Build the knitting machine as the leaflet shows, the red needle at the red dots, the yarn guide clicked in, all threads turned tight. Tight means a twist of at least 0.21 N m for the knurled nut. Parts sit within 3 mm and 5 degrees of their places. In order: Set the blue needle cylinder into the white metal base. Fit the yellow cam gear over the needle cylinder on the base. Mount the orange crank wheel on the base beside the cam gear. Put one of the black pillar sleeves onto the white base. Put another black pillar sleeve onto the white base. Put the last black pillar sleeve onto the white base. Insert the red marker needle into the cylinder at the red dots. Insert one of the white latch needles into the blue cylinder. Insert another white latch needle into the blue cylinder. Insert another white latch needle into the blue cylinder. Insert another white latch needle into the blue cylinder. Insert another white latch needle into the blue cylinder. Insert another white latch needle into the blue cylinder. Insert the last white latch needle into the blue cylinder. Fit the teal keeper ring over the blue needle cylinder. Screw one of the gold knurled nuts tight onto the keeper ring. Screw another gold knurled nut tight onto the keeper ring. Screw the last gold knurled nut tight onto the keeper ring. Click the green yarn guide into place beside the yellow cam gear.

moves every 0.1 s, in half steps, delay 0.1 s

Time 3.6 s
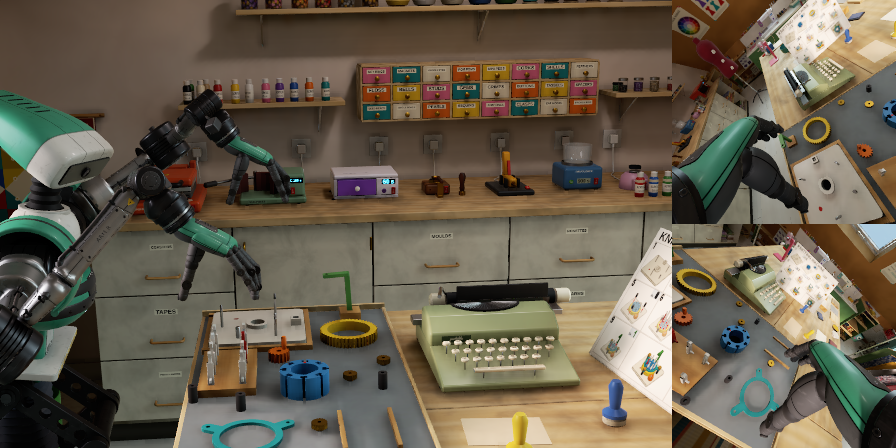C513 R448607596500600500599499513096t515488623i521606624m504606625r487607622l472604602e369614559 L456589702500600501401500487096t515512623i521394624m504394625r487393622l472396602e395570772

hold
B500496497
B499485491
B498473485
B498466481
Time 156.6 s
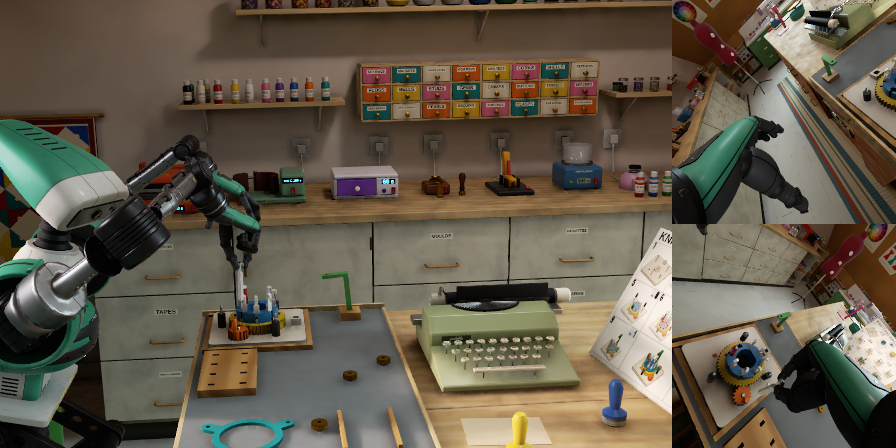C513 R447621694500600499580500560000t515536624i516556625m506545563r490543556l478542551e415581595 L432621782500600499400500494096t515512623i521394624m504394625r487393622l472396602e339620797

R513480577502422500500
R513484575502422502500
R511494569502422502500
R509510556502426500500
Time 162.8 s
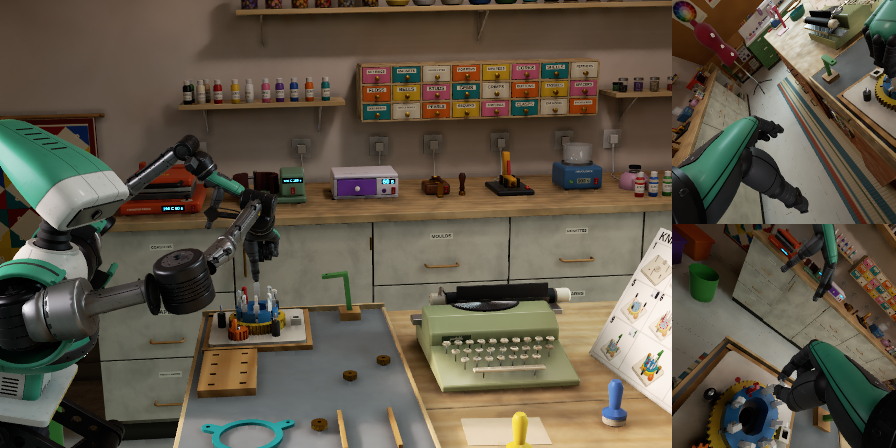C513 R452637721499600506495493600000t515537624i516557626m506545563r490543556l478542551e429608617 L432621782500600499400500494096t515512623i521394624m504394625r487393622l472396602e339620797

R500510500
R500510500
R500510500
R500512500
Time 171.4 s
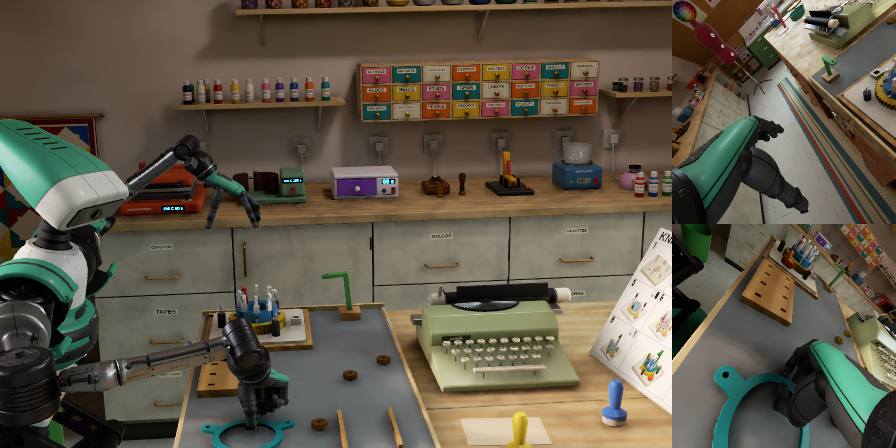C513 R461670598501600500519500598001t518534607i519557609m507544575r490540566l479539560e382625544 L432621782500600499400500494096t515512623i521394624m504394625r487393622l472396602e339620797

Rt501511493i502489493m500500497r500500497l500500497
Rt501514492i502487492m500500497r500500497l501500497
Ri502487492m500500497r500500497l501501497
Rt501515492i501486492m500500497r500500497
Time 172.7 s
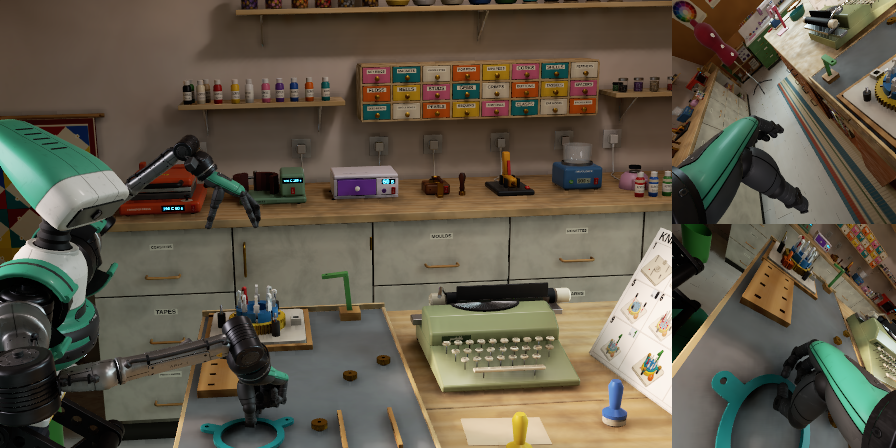C513 R461667597501600500519500598001t517535606i520556608m507544564r490541557l478541552e382624544 L432621782500600499400500494096t515512623i521394624m504394625r487393622l472396602e339620797

R494474590500514500500
R493486608500516500500
R493496614500518500500
R491498616500518500500
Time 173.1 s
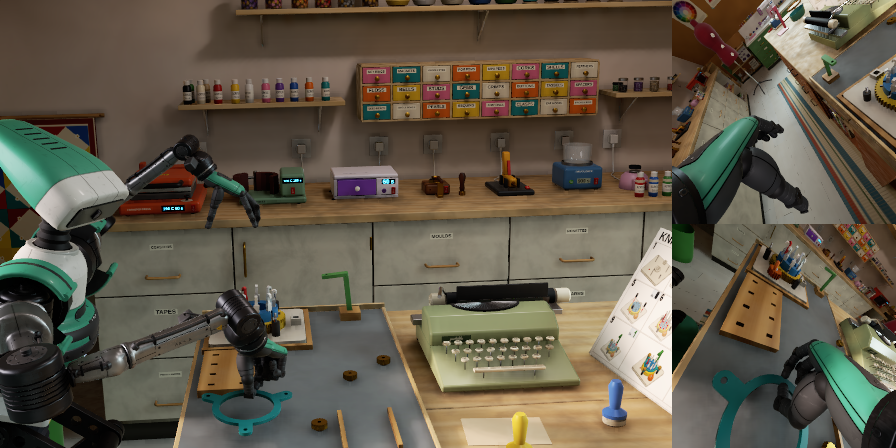C513 R460661614500600500528500596001t517535606i520556608m507545563r490542556l478542551e386624546 L432621782500600499400500494096t515512623i521394624m504394625r487393622l472396602e339620797

R491498616500518500500e555496528
R491498616500520498500
R493498614500520498500
R493498612502518500500
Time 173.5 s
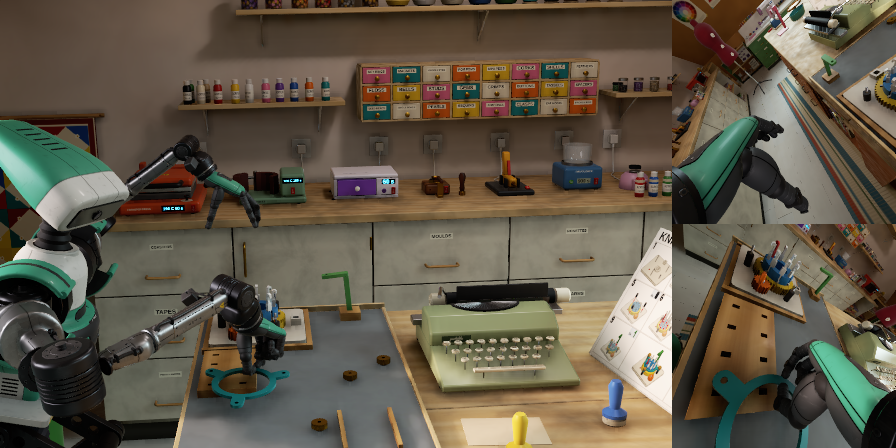C513 R458661636500600500539500592001t517535606i520556608m507545563r490542556l478542551e398624552 L432621782500600499400500494096t515512623i521394624m504394625r487393622l472396602e339620797

R494504594502516500500
R495512564502512498500
R496514534
R497508512500502500500
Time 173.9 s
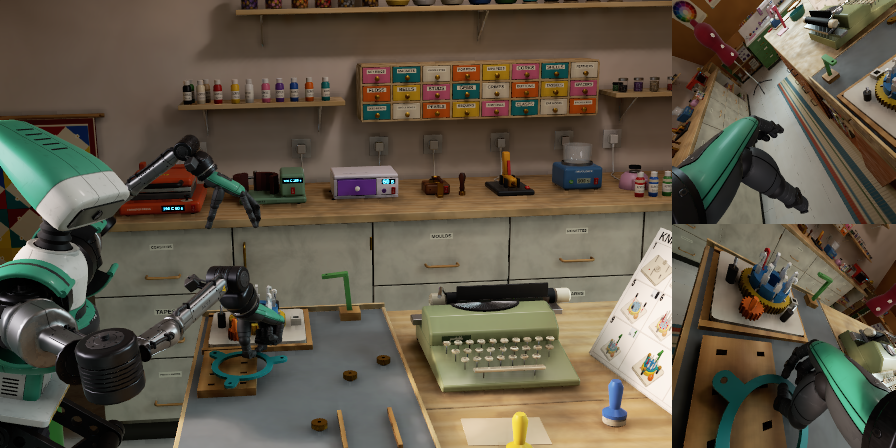C513 R457662658500600500550500586001t517535606i520556608m507545563r490542556l478542551e410625562 L432621782500600499400500494096t515512623i521394624m504394625r487393622l472396602e340620797

hold
hold
hold
Rt504515491r499501500
R502500498498502500500
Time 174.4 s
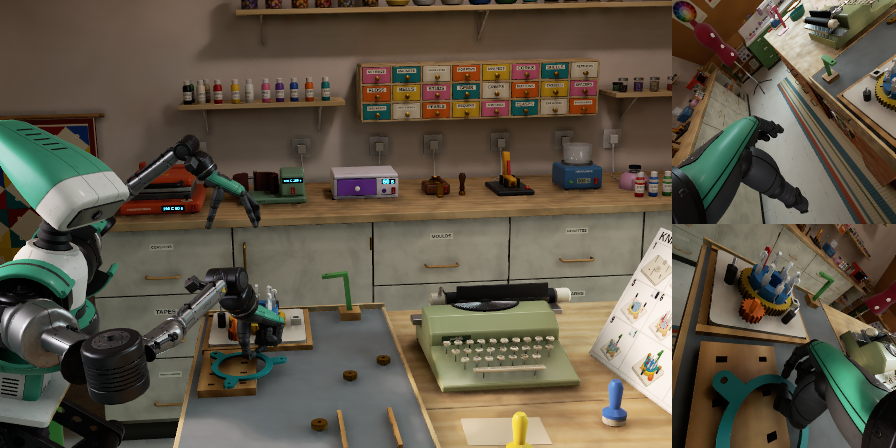C513 R457663661501600500552499585001t517535606i520556608m507545563r490542556l478542551e411625563 L432621782500600499400500494096t515512623i521394624m504394625r487393622l472396602e339620797

R502504500496506500500
R502504502494508500500
R502506502492508500500e510488510
R502506500492506500500
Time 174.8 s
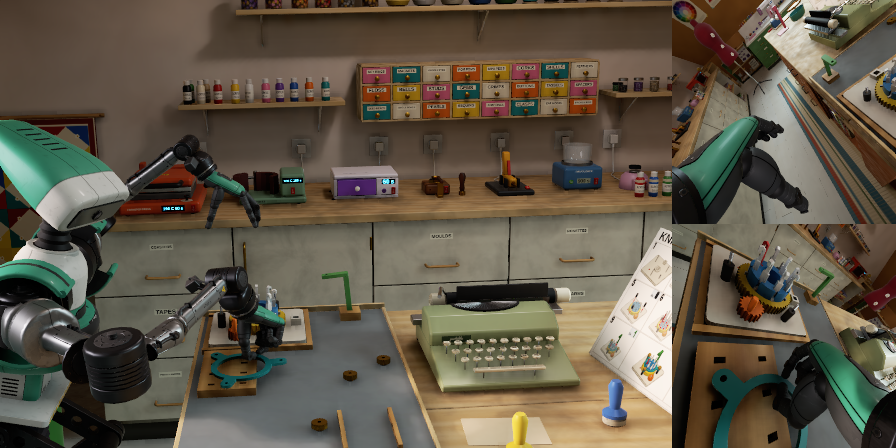C513 R457664661501600498555502584001t518534606i520556608m507545563r490543556l478542551e412625564 L432621782500600499400500494096t515512623i521394624m504394625r487393622l472396602e339620797

R502506500
R500506500
hold
R500500500
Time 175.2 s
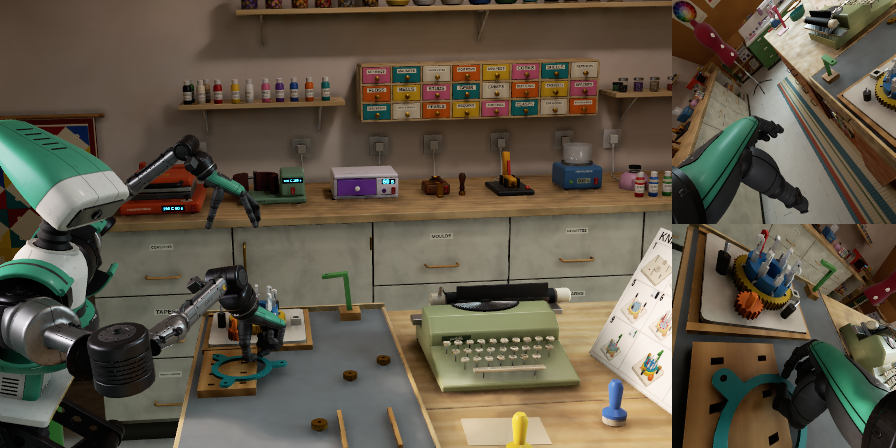C513 R458665661501600494557504582001t519534606i520556608m507545563r490543556l478542551e413624565 L432621782500600499400500494096t515512623i521394624m504394625r487393622l472396602e339620797

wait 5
R498498500t501510495i501491495
Rt500502499i500498499
Rt500499500i500501500
Rt500498500i500502500
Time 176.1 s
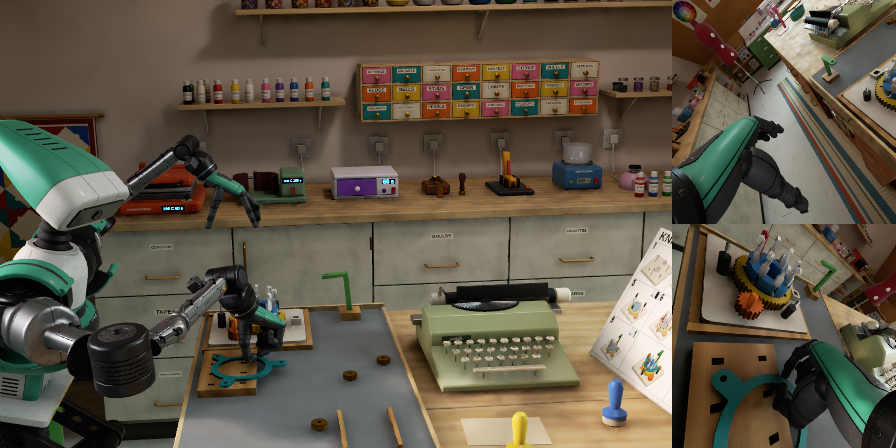C513 R457665661501600494557504582001t518534606i520556608m507545563r490543556l478542551e413624565 L432621782500600499400500494096t515512623i521394624m504394625r487393622l472396602e339620797

Rt500497500i500503500
R500496500t500497500i500503500
R500484500t500494501i499507500m500499505r500499504l500499501
R500472500t499497500i498506500m500498507l501498505
R500466500m500498507r501497504l500498504
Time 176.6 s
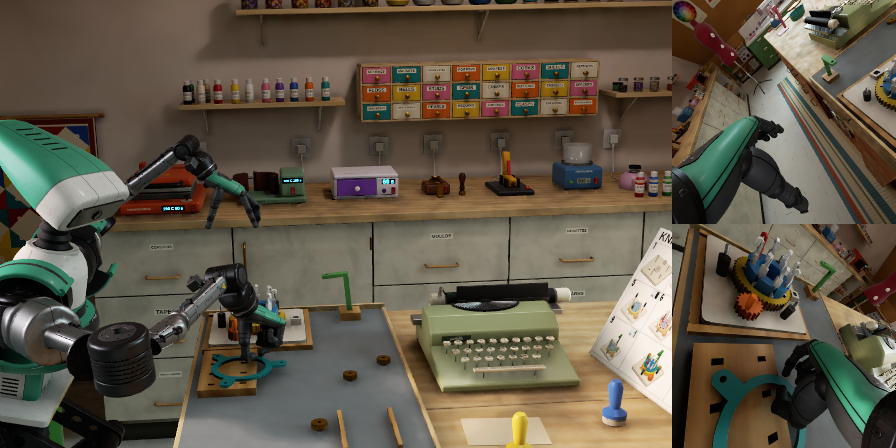C513 R458664661501600494557504582008t518530607i519561608m507545564r490542557l478542551e413623565 L432621782500600499400500494096t515512623i521394624m504394625r487393622l472396602e339620797

R500466500m500500506r500499505l501499506
R500478500r500499505
Rm500501503r500501503l501499504
Rr500500502l500500502
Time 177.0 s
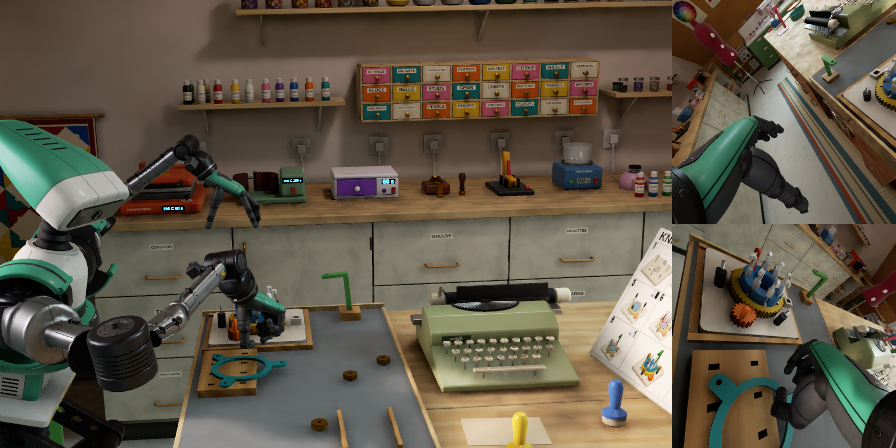C513 R458658661501600494557504582011t517528606i518565608m507543572r490540563l478540557e413621566 L432621782500600499400500494096t515512623i521394624m504394625r487393622l472396602e339620797

Rl500500501
hold
Rt500497504i499504506m499500504
Rt500487514i500517515m499504523
Rt500473518i501529516m498523542
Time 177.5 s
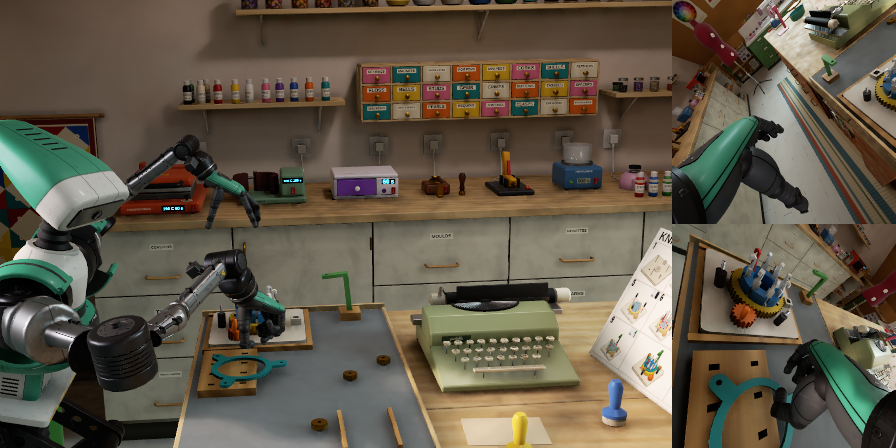C513 R458657661501600494557504582012t517528607i517567610m506544575r490540566l479539560e413621566 L432621782500600499400500494096t515512623i521394624m504394625r487393622l472396602e339620797

Rt499466511i503533508m498554543
Rt498474502i506518501m500554525
Ri506509499m503537506
Rm502515499
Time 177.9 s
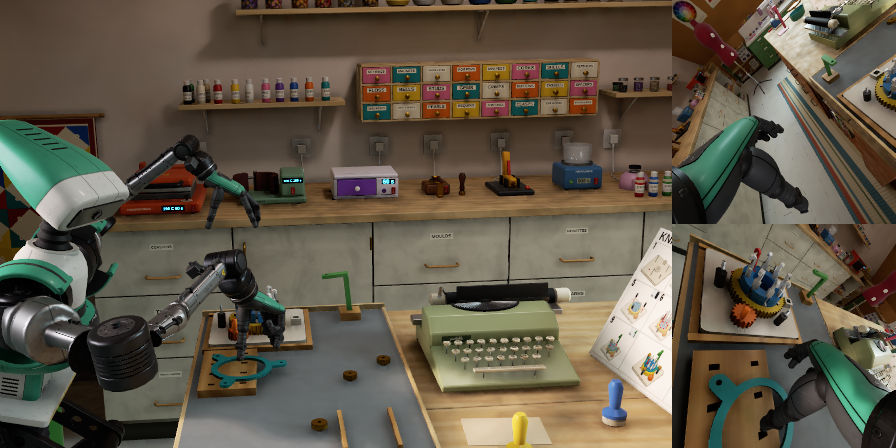C513 R458657661501600494557504582094t516491624i521603625m505597626r490540566l479539560e413621566 L432621782500600499400500494096t515512623i521394624m504394625r487393622l472396602e339620797

Rt499498499
hold
R500498498t499506501i500498501m500496500
R502490496500494500500t500512501i500492501m500491500
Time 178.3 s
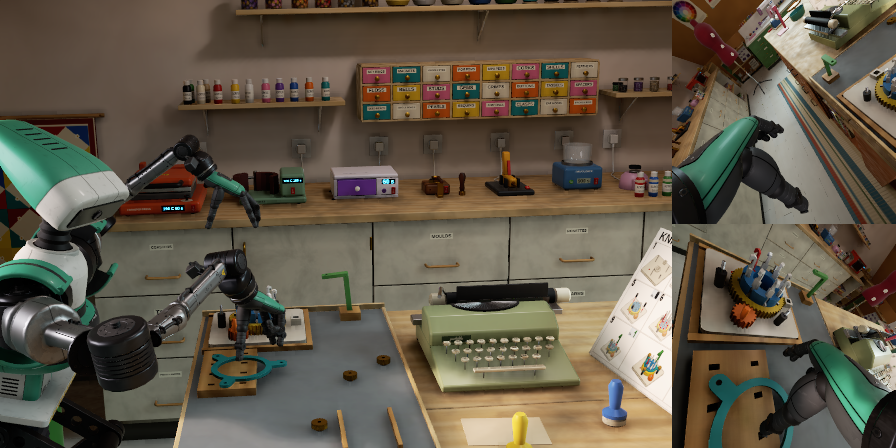C513 R458657661501600494557504582096t515488623i524606624m506606625r490540566l479539560e413621566 L432621782500600499400500494096t515512623i521394624m504394625r487393622l472396602e339620797

R508484494502484500500t500516501i500488501m500487500
R515488489504464500500t500513500i500491499m500487500
R521494483504446500500t500513500i500495498m500488500
R527498479504436502500t500514500i500493499m500488500
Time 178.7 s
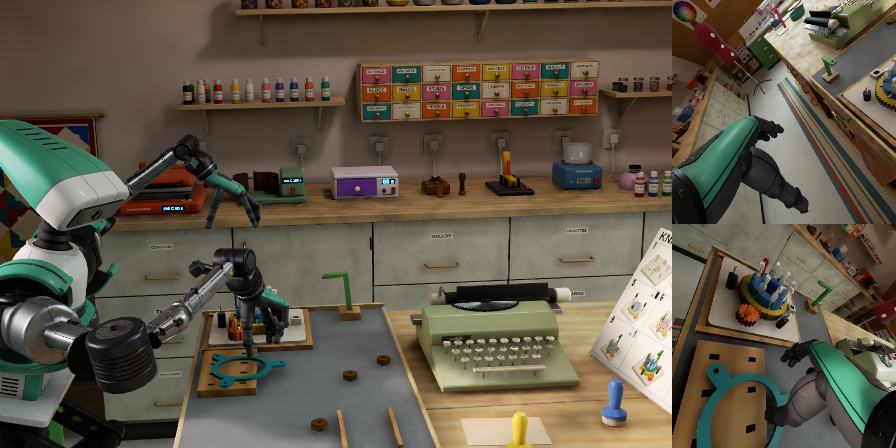C513 R460655659501600496540503591070t515506624i524592626m506590625r490540566l479539560e413622565 L432621782500600499400500494096t515512623i521394624m504394625r487393622l472396602e339620797

R529496479504434502500t500514500i500488500m500488500
R527496481504436502500t500510500i500487500m500488500e523508529
R525500483504440502500t500502500i500488500m500495500e525504533
R519508487502456502500t500501500i500495500m500495500
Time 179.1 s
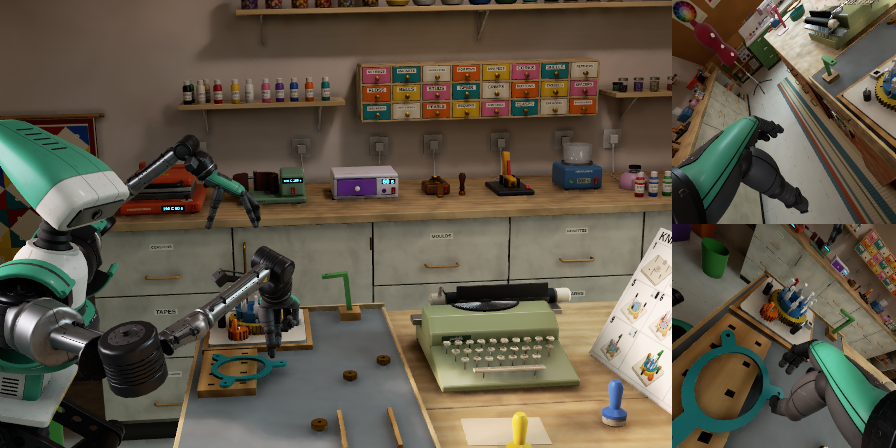C513 R466655655501600500494501600041t515521624i524579625m506575625r490540566l479539560e416625569 L432621782500600499400500494096t515512623i521394624m504394625r487393622l472396602e339620797

R510516492502474500500t500502500i500495500
R504512496t500502500i500499500m500499500
Rt501511498i499494499m500495499r500500498l500500498
Rt500502500i500499500m500499500r500500501l501500500
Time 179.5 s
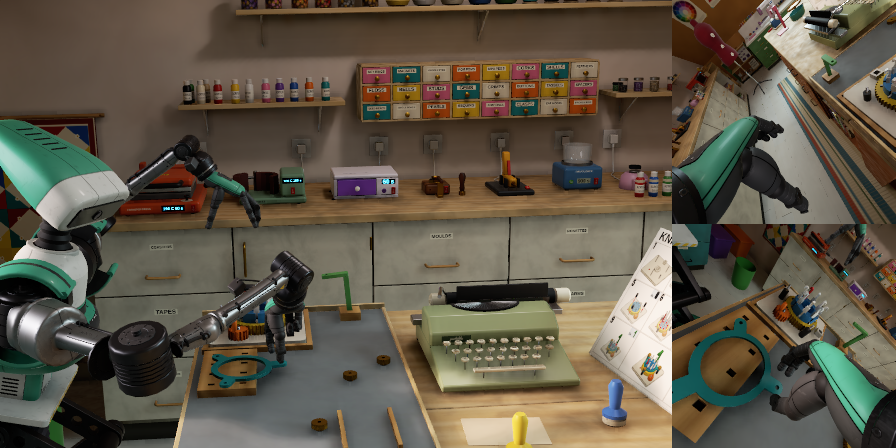C513 R468657654500600501478499597035t515522624i524573625m506572625r490540566l479539560e419627573 L432621782500600499400500494096t515512623i521394624m504394625r487393622l472396602e339620797

R500498500t501511498i500494499m500494499r500500499l501500499
R500500500t499495501i500501501m500502501r500500501l500500501
R500510500
R500520500
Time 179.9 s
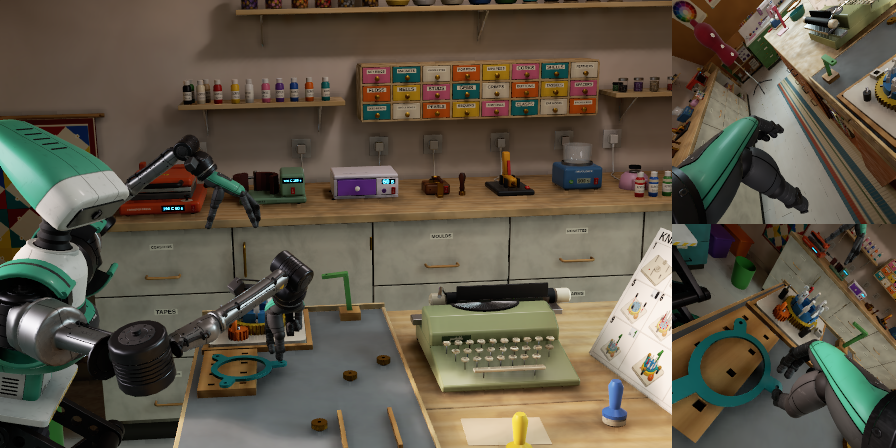C513 R468657654501600501478499598027t515527624i523570625m506570625r490540565l479539559e419627573 L432621782500600499400500494096t515512623i521394624m504394625r487393622l472396602e339620797

R500524498t500497500
R500524498
R500514500
hold
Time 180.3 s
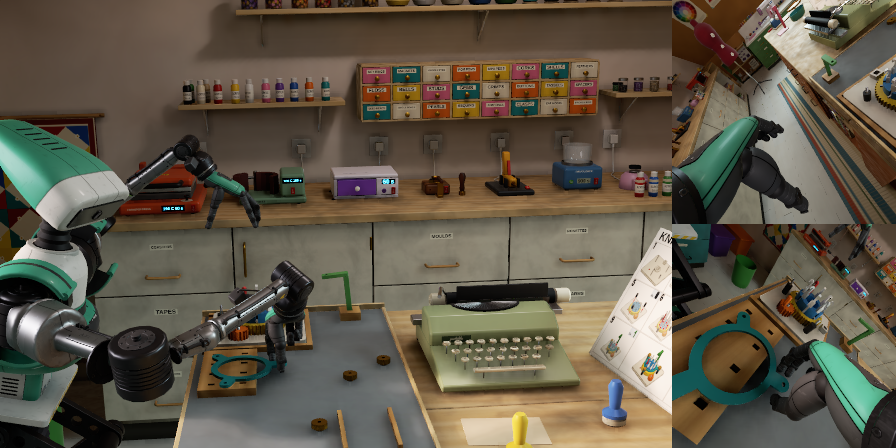C513 R468662653500600501478499598034t515522624i523571626m506572626r490540566l478539560e418629573 L432621782500600499400500494096t515512623i521394624m504394625r487393622l472396602e339620797

hold
Rt500505501i500494500m500494500
Rt500511501m500489500
Rt500507500i500493500m500494500
Rt500506499i500493499m500495499
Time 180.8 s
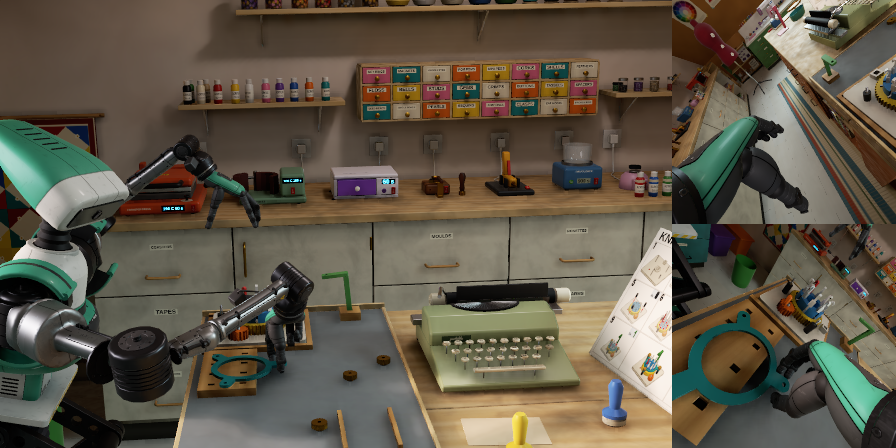C513 R468663654501600501478499598024t515527625i523567626m506566626r490540566l478539560e418629573 L432621782500600499400500494096t515512623i521394624m504394625r487393622l472396602e339620797

Rt501510497i500494498m500495498l501500499
Rt502523492i499490496m500489495r500500497l501500497
Rt504534485i498485494m499484492
Rt504533485i497484494m499484492r500500497l501500497
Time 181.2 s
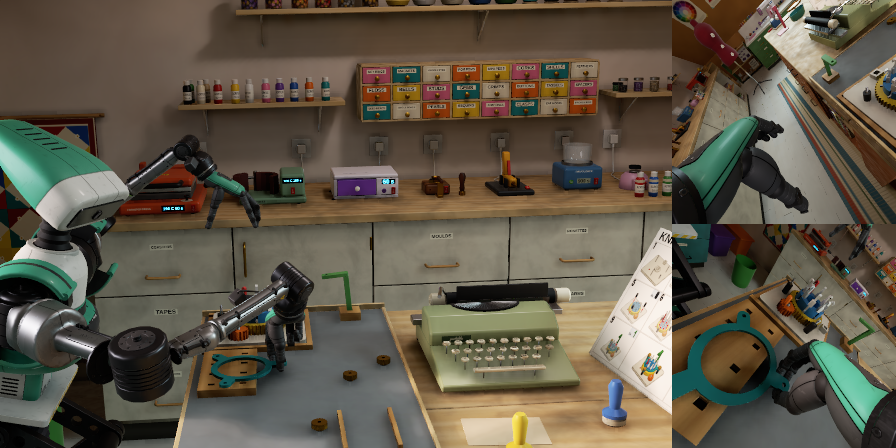C513 R468663654501600501478499598016t515531624i524563625m506563625r490540565l479539558e418629573 L432621782500600499400500494096t515512623i521394624m504394625r487393622l472396602e339620797

Rt504533485m499483492r500500497l501500498
Ri498483494l500500498
Rr500500497l500500498
Rl500500498
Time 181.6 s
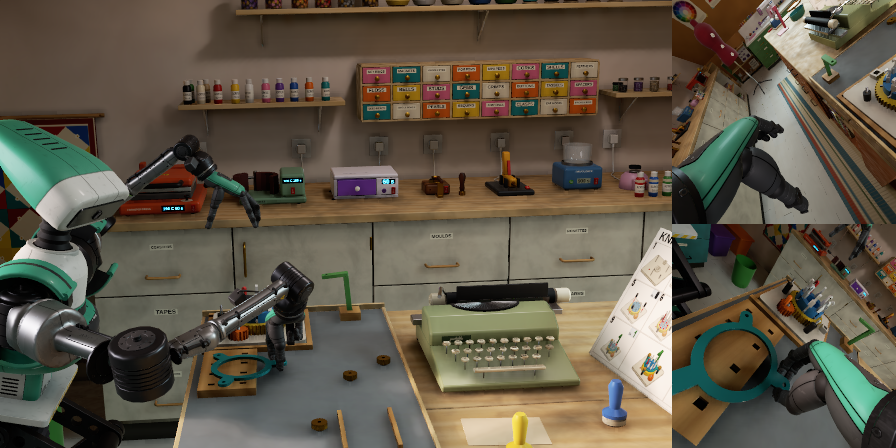C513 R468663654501600501478499598015t515532624i523563625m505562625r490540561l479539555e418629573 L432621782500600499400500494096t515512623i521394624m504394625r487393622l472396602e339620797

Rt503532486i497484494m500484493r500501497l500501498
R498490500t503529488i497485495m500485494l500501498
R500470500t503528488i497486495m500486494
R500440500t503527489r500501499l500501499
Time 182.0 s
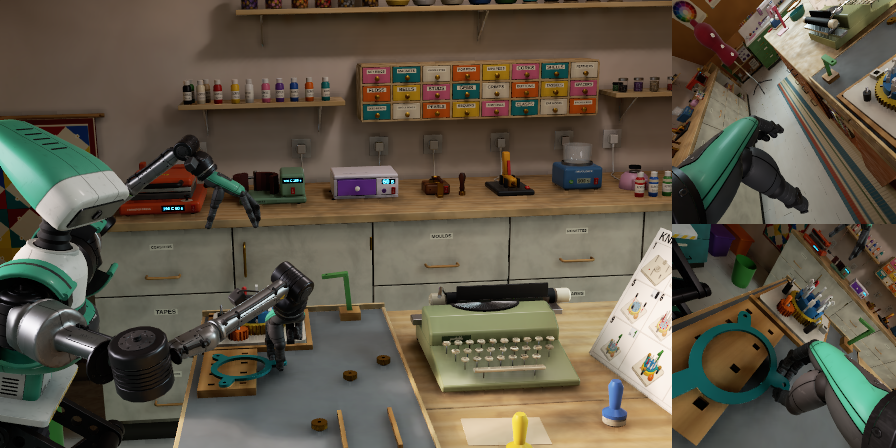C513 R468662654500600501478499598015t515532624i524562625m505562625r490541558l479540552e418629573 L432621782500600499400500494096t515512623i521394624m504394625r487393622l472396602e339620797

R500414500498500500500t502525490i498487495m501487494l500501499e509460512
R497404512498508500500l500501499e511454515
R495412532500520502500t502524491i499488496m500488495r499501499e511458519
R494436550500538504500e507464514
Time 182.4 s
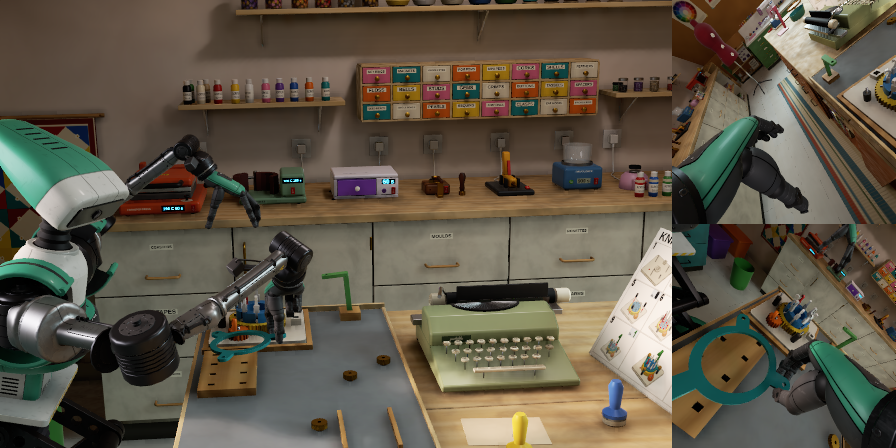C513 R468645655501600500480500598015t515532624i523562625m507562625r490541557l478541551e420622575 L432621782500600499400500494096t515512623i521394624m504394625r487393622l472396602e339620797

R495458566500558504500e502468508
R491482578500570504500r500501499
R490488586502572504500
R490490588502574502500t502525490
